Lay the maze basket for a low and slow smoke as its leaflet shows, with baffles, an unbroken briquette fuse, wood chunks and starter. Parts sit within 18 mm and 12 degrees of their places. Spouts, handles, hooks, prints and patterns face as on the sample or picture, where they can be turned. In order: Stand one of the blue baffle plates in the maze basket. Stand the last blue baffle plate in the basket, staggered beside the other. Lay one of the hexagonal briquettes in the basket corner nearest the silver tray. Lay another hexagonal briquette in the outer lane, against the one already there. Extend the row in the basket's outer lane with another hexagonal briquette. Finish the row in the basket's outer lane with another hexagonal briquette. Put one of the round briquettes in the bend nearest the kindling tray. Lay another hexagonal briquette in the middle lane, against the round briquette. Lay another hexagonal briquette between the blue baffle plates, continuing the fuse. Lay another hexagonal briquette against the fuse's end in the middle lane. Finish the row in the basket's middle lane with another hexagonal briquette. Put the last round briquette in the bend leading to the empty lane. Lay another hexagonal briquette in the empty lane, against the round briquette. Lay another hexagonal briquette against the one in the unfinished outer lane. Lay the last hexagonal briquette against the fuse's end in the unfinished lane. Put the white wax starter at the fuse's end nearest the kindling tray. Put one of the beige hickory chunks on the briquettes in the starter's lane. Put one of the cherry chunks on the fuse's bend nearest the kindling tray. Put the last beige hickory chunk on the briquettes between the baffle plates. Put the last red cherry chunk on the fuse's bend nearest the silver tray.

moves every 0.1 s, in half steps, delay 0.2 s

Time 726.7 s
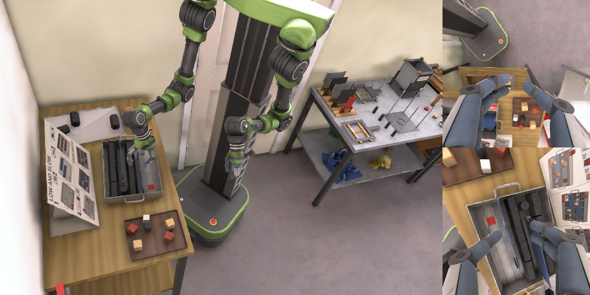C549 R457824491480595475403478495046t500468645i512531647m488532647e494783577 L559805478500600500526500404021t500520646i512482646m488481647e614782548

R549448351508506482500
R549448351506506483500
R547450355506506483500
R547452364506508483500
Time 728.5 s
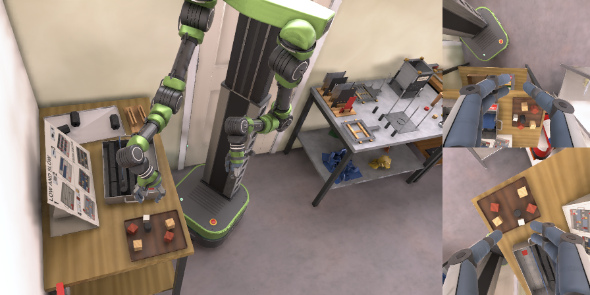C549 R474806437500599486400500503046t500468645i512531647m488532647e484754528 L559805478500600500526500404021t500520646i512482646m488481647e614782548

hold
R500502503 L500502503
R500512503e499508496 L500512503e499512499
R500524503e499524496 L500526503e497528497
R500540503e500540497 L500542503e497544497
R500554503e500548497 L501554501e500552500
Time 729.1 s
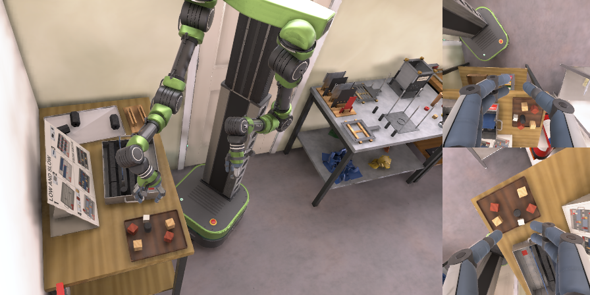C549 R474806438500599486400500503046t500468645i512531647m488532647e483754528 L559805478500600500526500404021t500520646i512482646m488481647e614782548

R501564501e500550497 L501564501e501554501
R500562503e500552497 L501562501e501554501
R500558503e500552497 L500558503e500554500
R500552503e500552497 L500552503e499554499
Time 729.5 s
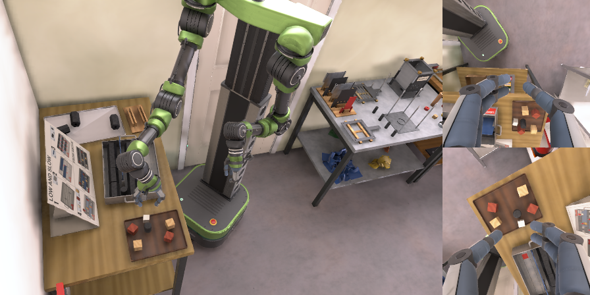C549 R474815438500599486400500503046t500468645i512531647m488532647e483762528 L559813478500600500526500403021t500520646i512482646m488481647e614789549

R500550503e500552497 L500550503e497556497
R500550503e500552497 L500552503e497556497
R500552503e500552497 L500552503e497556497
R500554503e500552497 L500554503e499556499
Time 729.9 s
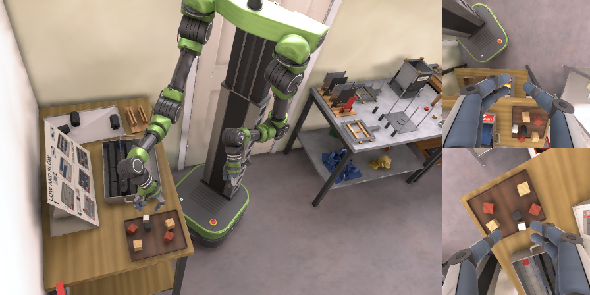C549 R474824438500599486400500503046t500468645i512531647m488532647e483771528 L559823478500600500526500403021t500520646i512482646m488481647e615798549

R500552503e500552497 L500552503e499556499
R500554503e500552497 L500554503e499556499
R501552501e500552497 L500552503e497556497
R501550501e500552497 L500552503e497556497
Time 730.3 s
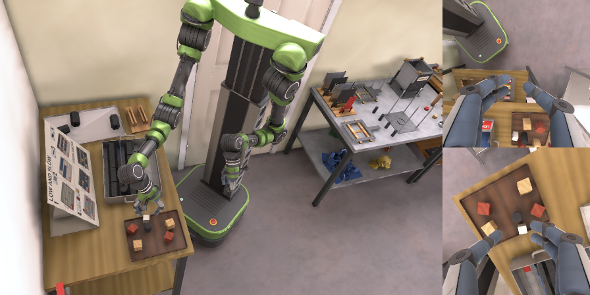C549 R474833438500599486400500503046t500468645i512531647m488532647e483780528 L559832478500600500526500404021t500520646i512482646m488481647e615807549

R501542501e500552497 L501544501e493558496
R500530503e500544497 L501532501e493548496
hold
L500506503
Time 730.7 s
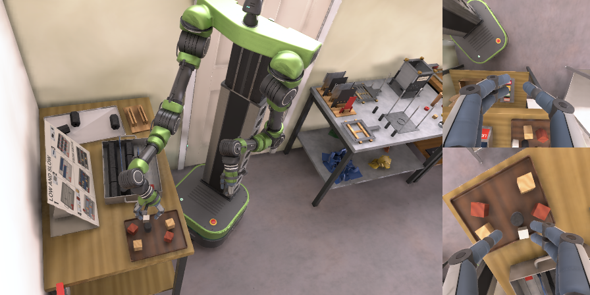C549 R474842437500599486400500503046t500468645i512531647m488532647e483788528 L559840478500600500526500403021t500520646i512482646m488481647e615816549

hold
hold
R501500504i500499500m500499500
R501502504
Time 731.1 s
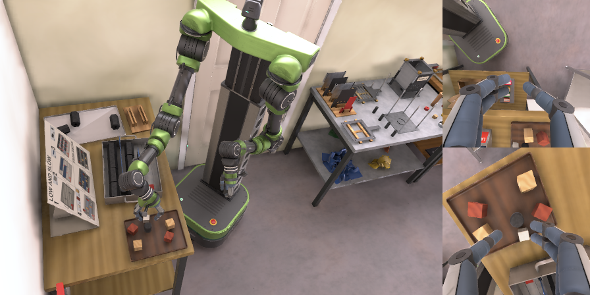C549 R474844438500599486400500503046t500468645i512531647m488532647e483792528 L559842478500600500526500404021t500520646i512482646m488481647e614820548

R501510504
R501518504
R501518504
R500510503
hold
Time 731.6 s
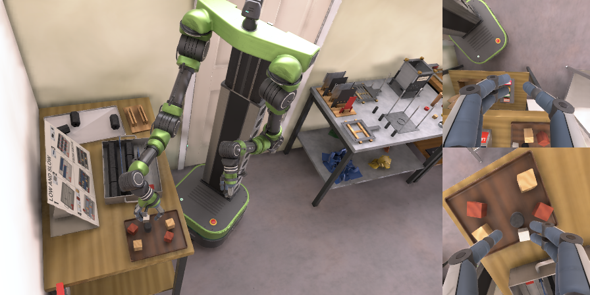C549 R474845438500599486400500503046t500468645i512530647m488531647e483792529 L559842478500600500526500404021t500520646i512482646m488481647e614820548

hold
hold
R500504500503510500500
R500510497506520500500
R499520493513536499500
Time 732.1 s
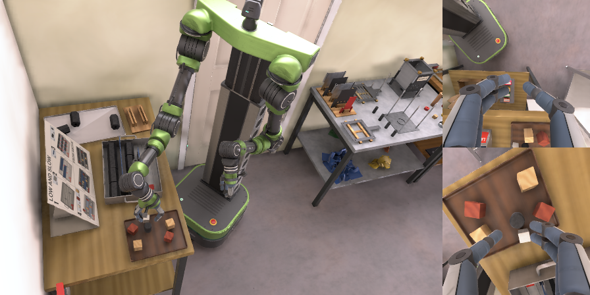C549 R474847438500599486400500503045t500468645i512530647m488531647e483792529 L559843478500600500526500404021t500520646i512482646m488481647e614820548

R499528490514546498500
R499532487516552496500
R499536487516552496500
R500540492513540496500
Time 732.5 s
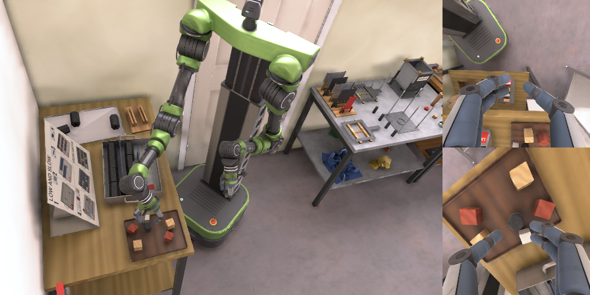C549 R474850437498600492402500519045t500468645i512530647m488531647e484791527 L559843478500600500526500404021t500520646i512482646m488481647e614820548

R499542496506526497500
R500534500
R500518503500506500500
hold
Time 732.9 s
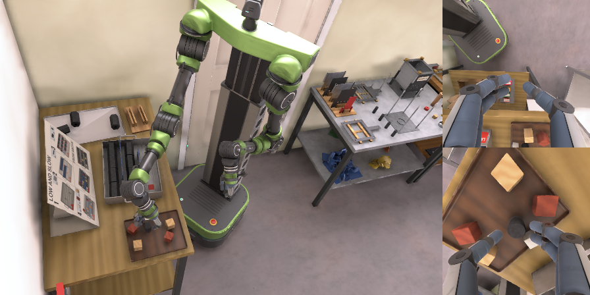C549 R474856435499600500409500542045t500468645i512530647m488531647e483787524 L559843478500600500526500404021t500520646i512482646m488481647e614820548

R500500503500500500500
hold
hold
hold
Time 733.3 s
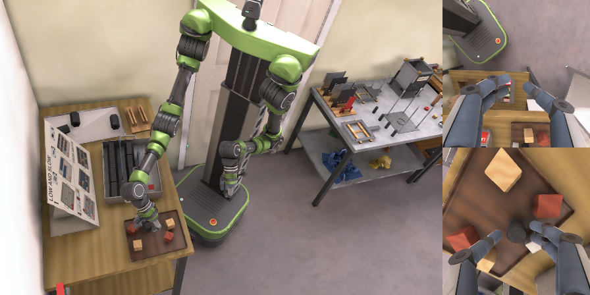C549 R474859435500600500410500544045t500468645i512530647m488531647e483787524 L559843478500600500526500404021t500520646i512482646m488481647e614820548

Rt500505500i500495500m500495500
hold
Rt500505500i500495500m500495500
Rt500505500i500495500m500495500
Rt500505500i500495500m500495500
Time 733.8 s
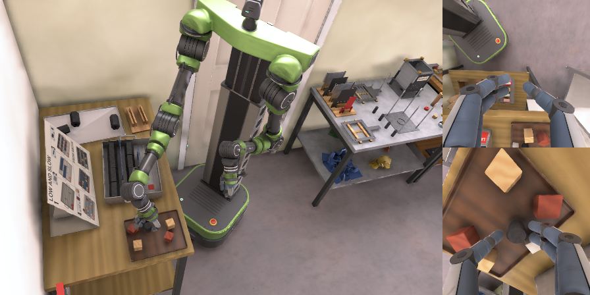C549 R474859435500600500410500544039t500471645i512527647m488528647e483787524 L559843478500600500526500404021t500520646i512482646m488481647e614820548

Rt500505500i500495500m500495500
Rt500505500i500495500m500495500
Rt500501500i500499500m500499500
Rt500505498i500496498m500496498
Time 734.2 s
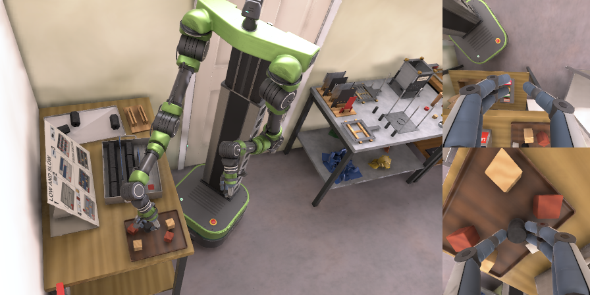C549 R474859435500600500410500544028t500476646i512522647m488522647e483787524 L559843478500600500526500404021t500520646i512482646m488481647e614820548

Rt500509497i500493498m500493498
Rt500511496i500492497m500491497
hold
R500482503i500491498
R500454503
R501428516501504501500m500491497
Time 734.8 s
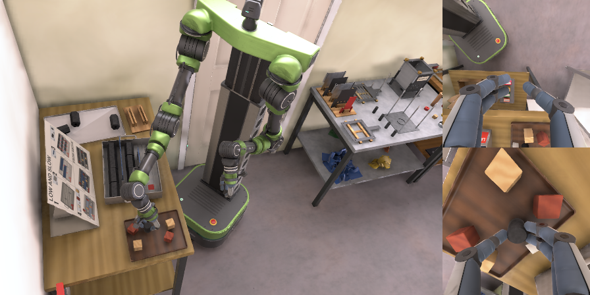C549 R474859435500600500410500544026t500478645i512521646m488522647e483787524 L559843478500600500526500404021t500520646i512482646m488481647e614820548

R500412541503510506500
R501414579507520510500
R500424619508530514500
R499436650512538516500
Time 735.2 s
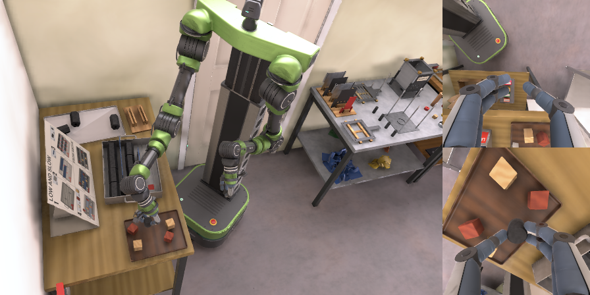C549 R474848438498600501412498547026t500478645i512521647m488522646e484791527 L559843478500600500526500404021t500520646i512482646m488481647e614820548

R496444667514544517500
R492450671515548516500
R486460674515552513500
R477470673512556510500
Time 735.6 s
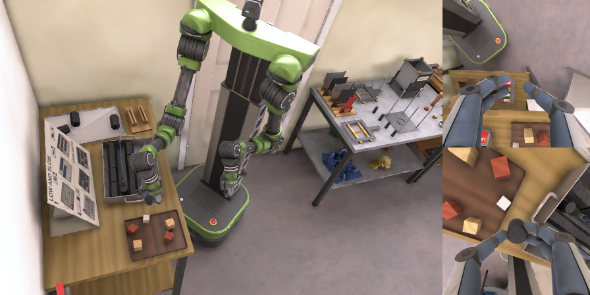C549 R473838457491599506422489561026t500478645i512521647m488522646e489806544 L559843478500600500526500404021t500520646i512482646m488481647e614820548

R470482675510560504500
R465490675506562503500
R459494674504566502500
R456498674503568500500
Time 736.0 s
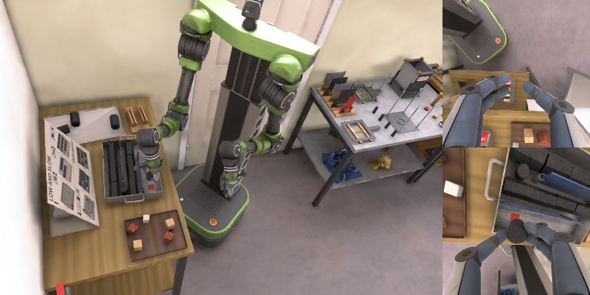C549 R469833489489598516447480583026t500478645i512521647m488522646e493816562 L559843478500600500526500404021t500520646i512482646m488481647e614820548

R452500673501568499500
R448500666496570498500
R441500656489570500500
R437500637482570501500
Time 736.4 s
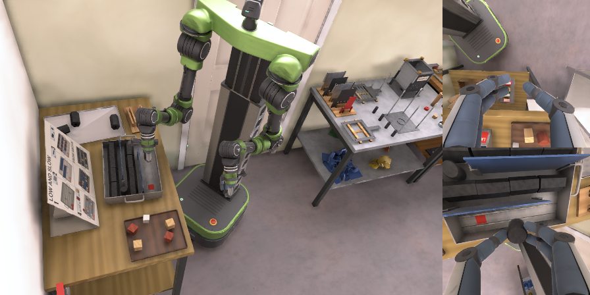C549 R462832517496598519481481596026t500478645i512521647m488522646e497822582 L559843478500600500526500404021t500520646i512482646m488481647e614820548

R432502614476568504500
R438518589476558506500
R449544565480544508500
R466566540487528507500
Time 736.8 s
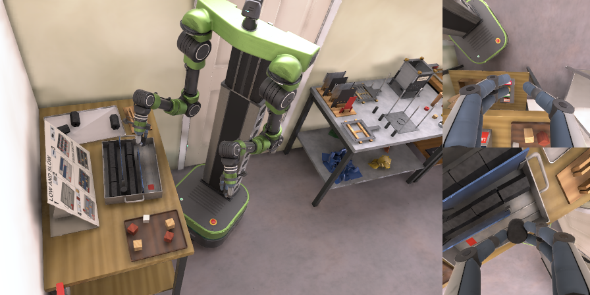C549 R452832538502600508519491598026t500478645i512521647m488522646e506823596 L559843479500600500526500404021t500520646i512482646m488481647e614820548

R482578522493516504500
R493566510
R497542506
hold
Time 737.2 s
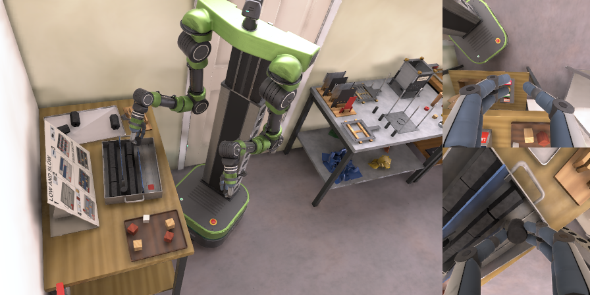C549 R446842544501600500535499594026t500478645i512521647m488522646e517822603 L559843478500600500526500404021t500520646i512482646m488481647e614820548

hold
hold
hold
R501512499
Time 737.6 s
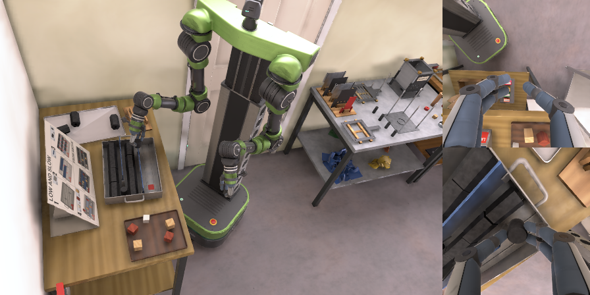C549 R446846544500600500536500593026t500478645i512521647m488522646e519822604 L559843478500600500526500404021t500520646i512482646m488481647e614820548

R503524497
R503534497
R501536499
R501538501
R501538501
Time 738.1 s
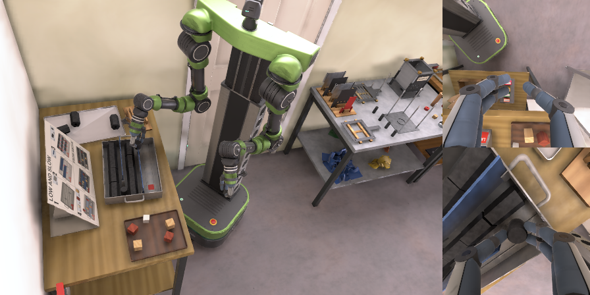C549 R446849544500600500536500593026t500478645i512521647m488522646e520821605 L559843478500600500526500404021t500520646i512482646m488481647e614820548

R501538501
R501534501
R501524501
Ri500491497m500492498
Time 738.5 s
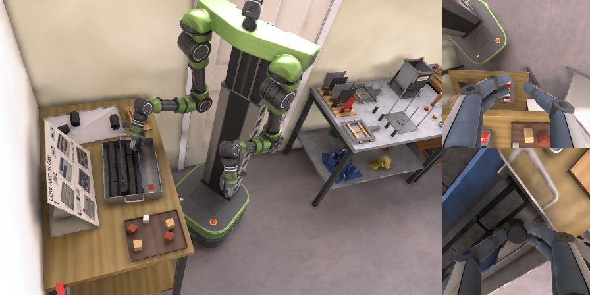C549 R446856544500600500536500593026t500478645i512521647m488522646e522821606 L559843478500600500526500404021t500520646i512482646m488481647e614820548

hold
hold
hold
Rt500505499i500495499m500496499
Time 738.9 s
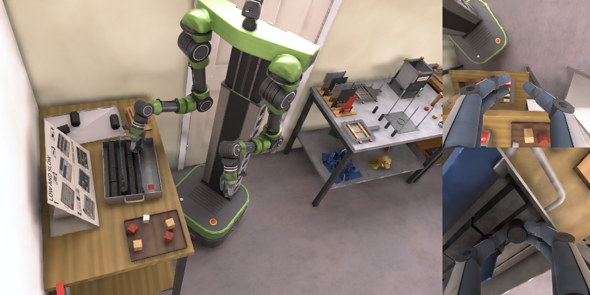C549 R446859544500600500536500593026t500478645i512521647m488522646e523821607 L559843478500600500526500404021t500520646i512482646m488481647e614820548

Rt500499500i500500501m500499500
Rt500498500i500502500m500502500
Rt500498500i500503500m500503500
Rt500498500
Rt500499500
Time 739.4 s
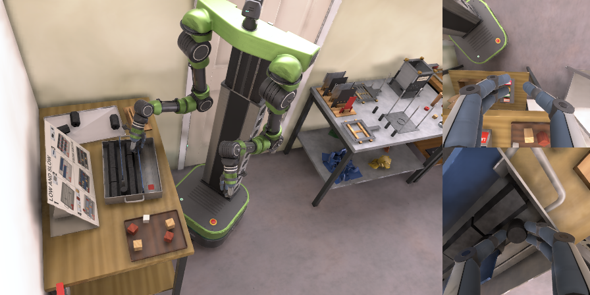C549 R446859544500600500536500593029t500476645i512522647m488522647e523821607 L559843478500600500526500404021t500520646i512482646m488481647e614820548

hold
Ri500502500m500501500
R501490501
R501472501t500499500
R500448500
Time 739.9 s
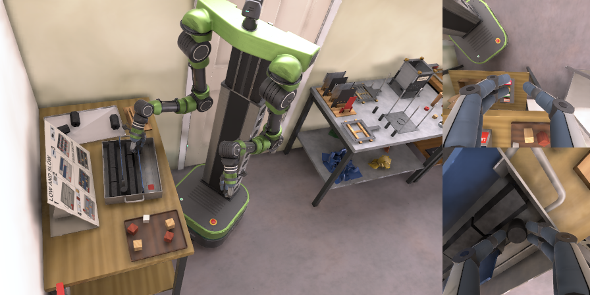C549 R446859544500600500536500593033t500474645i512524647m488525647e523821607 L559843478500600500526500404021t500520646i512482646m488481647e614820548

R500430500
R497424506501496501500
R491426514501494501500
R480446528503488503500
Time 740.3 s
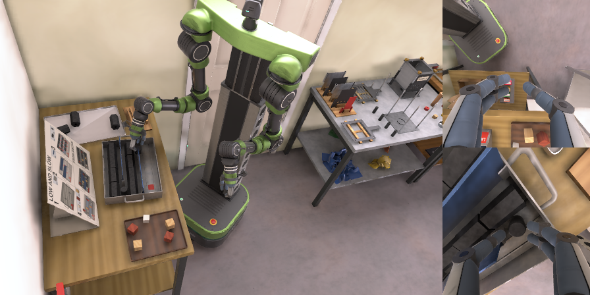C549 R446852544500600500536500593035t500474645i512526647m488525647e521821606 L559843478500600500526500404021t500520646i512482646m488481647e614820548

R465474547506480503500
R458498557507476504500
R458512557506478506500
R469514543504484504500
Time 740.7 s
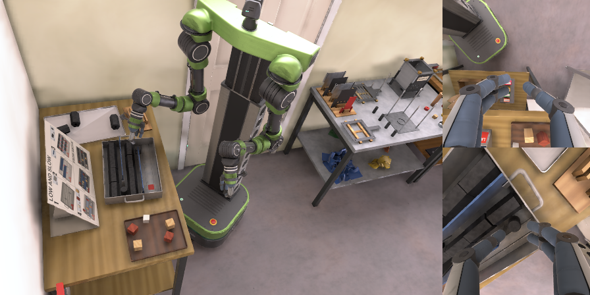C549 R443843547498600502530499595035t500473645i512526647m488526647e518822602 L559843478500600500526500404021t500520646i512482646m488481647e614820548

R482510525503490503500
hold
R498500504
hold
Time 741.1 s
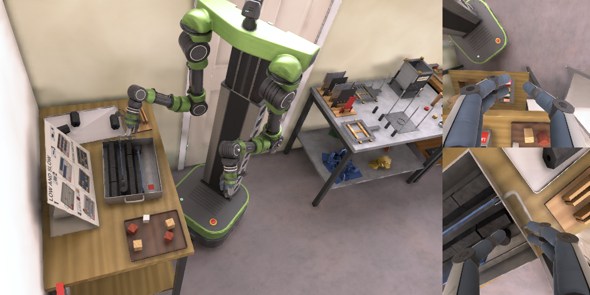C549 R437845555496600504520497598035t500473645i512526647m488526647e517822600 L559843478500600500526500404021t500520646i512482646m488481647e614820548

hold
R501498501 L501498501
R501490501e500490500 L501490501e500490500
R501474501e500476500 L501476501e500476500
R501456501e500460500 L501456501e499460499
R501440501e496450498 L501440501e497452497
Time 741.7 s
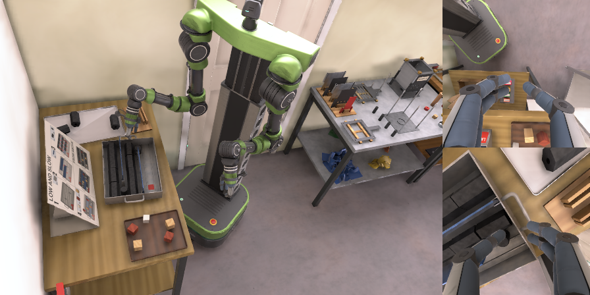C549 R437844555495600504519497598035t500473645i512526647m488526647e517822600 L559842479500600500526500404021t500520646i512482646m488481647e614820548

R501434501e496446498 L501434501e496448496
R501438501e497446500 L501438501e497446497
R501442501e500446500 L501442501e499446499
R501444501e500446500 L501444501e500446500
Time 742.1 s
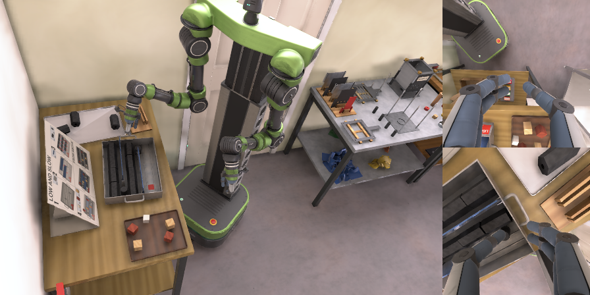C549 R437836555495600504519497598035t500473645i512526647m488526647e516815599 L559834479500600500526500403021t500520646i512482646m488481647e613813548

R501446501e500446500 L501446501e500446500
R501450501e501446501 L501450501e501446501
R501464501e506448503 L501462501e504446504
hold
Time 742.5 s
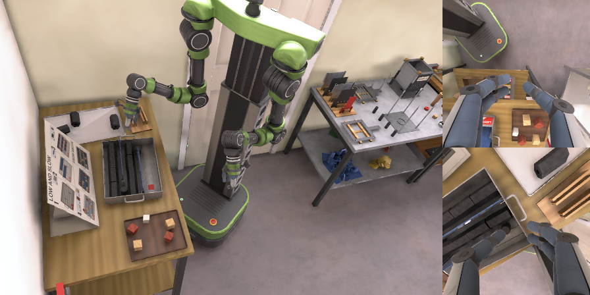C549 R437827555495600504519497598035t500473645i512526647m488526647e516806599 L559824479500600500526500404021t500520646i512482646m488481647e613804548

L501492501
hold
R500496500
hold
